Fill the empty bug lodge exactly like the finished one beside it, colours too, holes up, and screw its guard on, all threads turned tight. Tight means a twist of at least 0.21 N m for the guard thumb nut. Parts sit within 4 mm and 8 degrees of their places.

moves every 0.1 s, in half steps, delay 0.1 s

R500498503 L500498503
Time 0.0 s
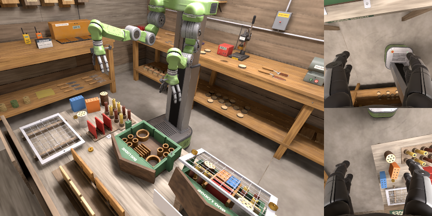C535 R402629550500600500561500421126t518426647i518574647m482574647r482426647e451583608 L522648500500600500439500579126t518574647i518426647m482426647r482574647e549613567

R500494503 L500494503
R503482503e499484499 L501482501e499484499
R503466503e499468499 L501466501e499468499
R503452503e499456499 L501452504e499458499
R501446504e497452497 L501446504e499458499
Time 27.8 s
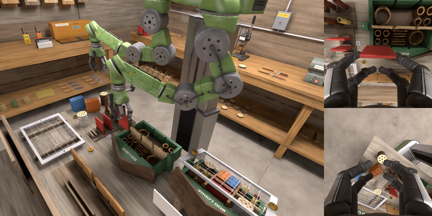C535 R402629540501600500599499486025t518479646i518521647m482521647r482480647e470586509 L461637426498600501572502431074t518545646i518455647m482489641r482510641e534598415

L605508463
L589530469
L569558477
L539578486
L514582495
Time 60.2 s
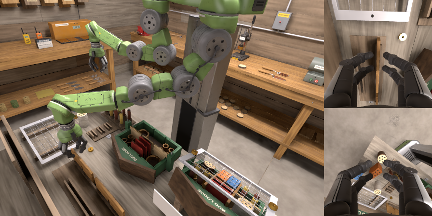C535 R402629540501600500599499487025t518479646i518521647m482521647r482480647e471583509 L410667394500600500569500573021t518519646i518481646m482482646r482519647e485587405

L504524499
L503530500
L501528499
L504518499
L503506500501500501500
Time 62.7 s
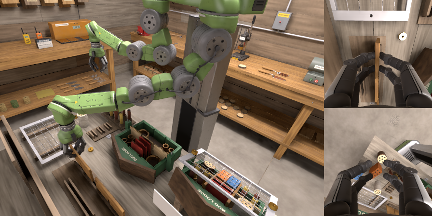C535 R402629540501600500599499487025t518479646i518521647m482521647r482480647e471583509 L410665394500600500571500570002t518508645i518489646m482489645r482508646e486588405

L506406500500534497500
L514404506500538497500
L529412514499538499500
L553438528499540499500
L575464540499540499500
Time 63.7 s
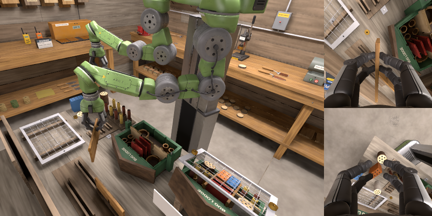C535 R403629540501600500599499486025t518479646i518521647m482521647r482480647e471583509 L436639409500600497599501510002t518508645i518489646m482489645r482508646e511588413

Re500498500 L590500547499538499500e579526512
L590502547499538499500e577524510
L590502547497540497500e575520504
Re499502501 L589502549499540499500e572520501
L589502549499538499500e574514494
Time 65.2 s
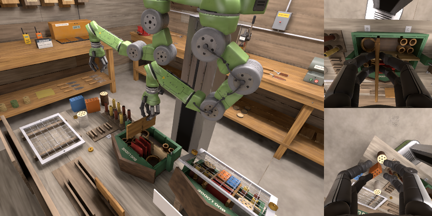C535 R403629540501600500599500487025t518479646i518521647m482521647r482480647e471583509 L493648441496600495572500431002t518508645i518489646m482489645r482508646e560601405

hold
hold
L503500500
Lt500477487m500535478r500467478
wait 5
L500500500
hold
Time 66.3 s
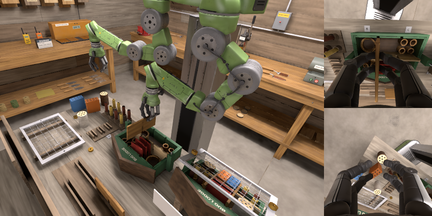C535 R403629540501600500599499486025t518479646i518521647m482521647r482480647e471583509 L493648441496600496572500431002t518508645i518489646m482489645r482508646e560602405

hold
hold
L503506497
L503512497500500503500
L503516497501500504500
L503516497
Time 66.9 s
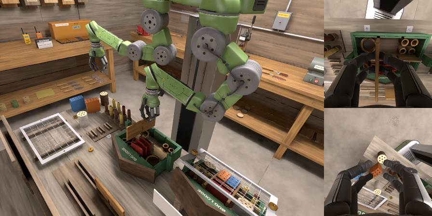C535 R403629540501600500599499487025t518479646i518521647m482521647r482480647e471583509 L492650440495600496572501431002t518508645i518489646m482489645r482508646e561602405

L503514497
L501512499
L503512500
L501512499
L501512499
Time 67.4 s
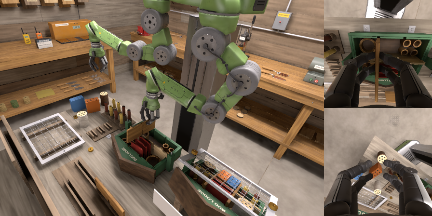C535 R403629540501600500599499487025t518479646i518521647m482521647r482480647e471583509 L493654440494600496572502431002t518508645i518489646m482489645r482508646e562604404

L501514499
L503514497
L503512500
L506508503
L508504506
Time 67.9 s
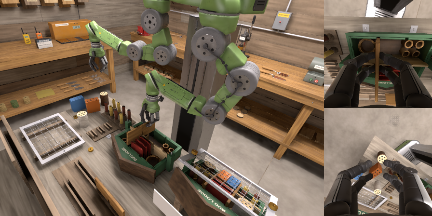C535 R403629540501600500599499487025t518479646i518521647m482521647r482480647e471583509 L493658440494600496572502431002t518508645i518489646m482489645r482508646e562605404

L504502502503500500500
L500502497506500497500
L497502494507500493500
L496502496506500495500
L496506496504500496500
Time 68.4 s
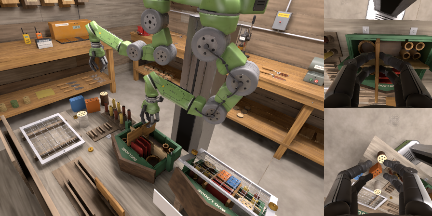C535 R403629540501600500599499487025t518479646i518521647m482521647r482480647e471583509 L493659440497600500572502431002t518508645i518489646m482489645r482508646e563605405

L499508496
L502506496
hold
hold
L501508499i500535477m500535477r500467479
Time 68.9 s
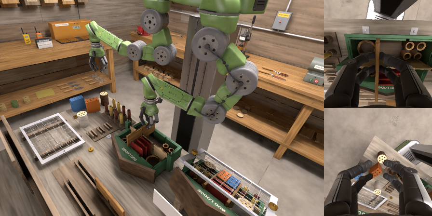C535 R403629540501600500599499487025t518479646i518521647m482521647r482480647e471583509 L492660440499600502572502431002t518508645i518489646m482489645r482508646e562606406

L503518497500500503500
L503522497
L501524499
L501536499
L501546499
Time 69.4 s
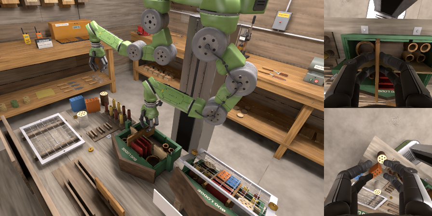C535 R403629540501600500599499486025t518479646i518521647m482521647r482480647e471583509 L492665440498600502572503431002t518508645i518489646m482489645r482508646e563607405

L501542499
L501530499
L501514499
hold
L501500499
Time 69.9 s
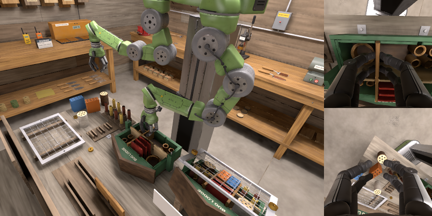C535 R403629540501600500599499487025t518479646i518521647m482521647r482480647e471583509 L492673440498600502572503431002t518508645i518489645m482489645r482508646e563609405

hold
hold
Lt500488494i500519490m500520490r500482491
Lt500499500i500501500m500501500r500499500
Lt500501500i500499500m500499500r500501500
Lt500501500i500499500m500499500r500501500
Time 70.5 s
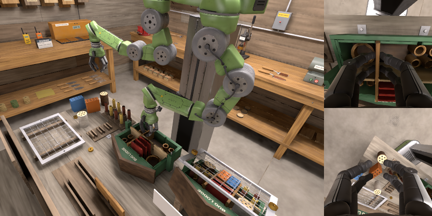C535 R403629540501600500599499487025t518479646i518521647m482521647r482480647e471583509 L492673440498600502572503431005t518509646i518488646m482488646r482509647e563609405

Lt500502499i500499499m500499499r500501499
Lt500502500i500498500m500498500r500502500
Lt500503500i500497500m500497500r500503500
hold
Lt500503500i500499500m500499500r500504500
Lt500503500
Lt500502501i500500501m500500501r500503500
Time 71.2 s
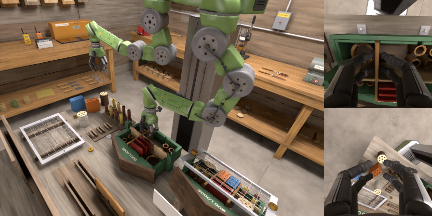C535 R403629540501600500599499487025t518479646i518521647m482521647r482480647e471583509 L492674439498600502572503431013t518514646i518484646m482484646r482513646e563609405

Lt500502501
L501492499
L501478499
L501454499501506499500m500499500
L501426499501520499500
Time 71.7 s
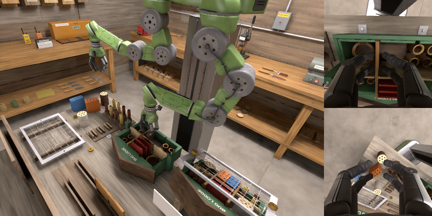C535 R403629540501600500599499487025t518479646i518521647m482521647r482480647e471583509 L492670439498600502572503431016t518516647i518484647m482484647r482516647e563609405

L490420477500534500500
L468436439499546499500i500499500e485496528
Re500500500 L450462407499552499500t500502500i500497500m500498500r500502500e472512540
L442484390499552499500
L444496380497552500500
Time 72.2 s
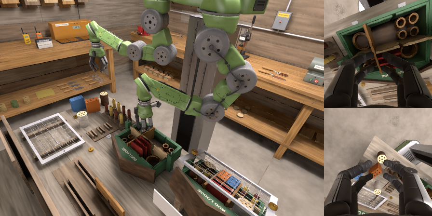C535 R403629540500600500599500487025t518479646i518521647m482521647r482480647e471583509 L485655426499600503542503409019t518517647i518482647m482482647r482517647e561607411

L452500375497554500500
L464502370497554500500
L474500369496554501500
L483500366496554501500
L487500368496554501500
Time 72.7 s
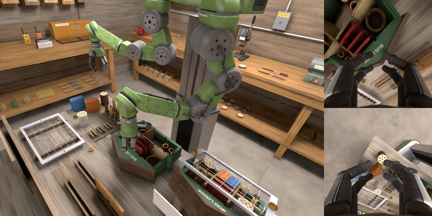C535 R402629540501600500599499486025t518479646i518521647m482521647r482480647e471583509 L474655392500600503495503400021t518518647i518481647m482481647r482518647e546611414

L487500368496554501500
L485500366496554501500
L485500366497552500500
L485502366497554500500
L489518382496546501500
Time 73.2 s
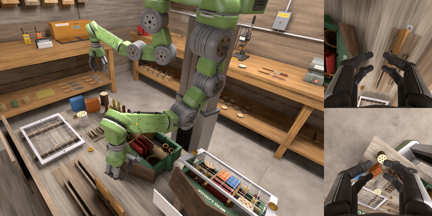C535 R402629540501600500599499486025t518479646i518521647m482521647r482480647e471583509 L469655357501600502448502414021t518518647i518481647m482481647r482518647e530613403

L492544409496532501500
L497554443496518501500
L501548475
L502530493
L503512500499500501500
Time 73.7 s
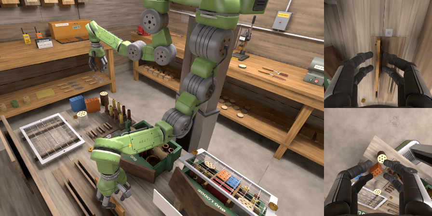C535 R402629540501600500599499487025t518479646i518521647m482521647r482480647e471583509 L468666340501600500431501427021t518518647i518481647m482481647r482518647e522615392

hold
L501500501
hold
hold
hold
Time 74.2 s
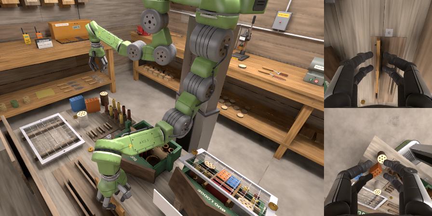C535 R402629540501600500599499486025t518479646i518521647m482521647r482480647e471583509 L467667340500600500431500427021t518518647i518481647m482481647r482518647e523615393

hold
L503512500
L501526501
L501532501
L503528500
L503518500
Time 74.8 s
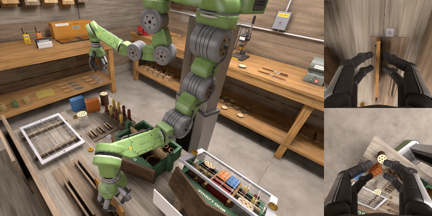C535 R403629540501600500599499486025t518479646i518521647m482521647r482480647e471583509 L467671340500600500431500427021t518518647i518481647m482481647r482518647e523616393

hold
hold
Lt500497500i500504500m500503500r500497500
Lt500495500i500506500m500506500r500495500
Lt500495500r500495500
Lt500495500i500506500m500506500r500495500
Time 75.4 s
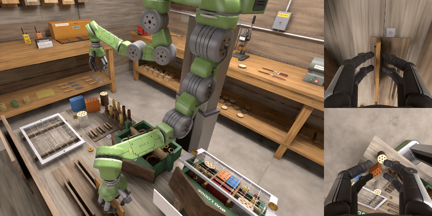C535 R403629540501600500599499486025t518479646i518521647m482521647r482480647e471583509 L467673340500600500431500427016t518516647i518484647m482484647r482516647e523616393

Lt500495500i500506500m500506500r500495500
Lt500495500i500506500m500506500r500495500
Lt500500499i500501500m500501500r500495500
Lt500490495i500515493m500515493r500486494
Lt500480489i500529483m500529483r500473484
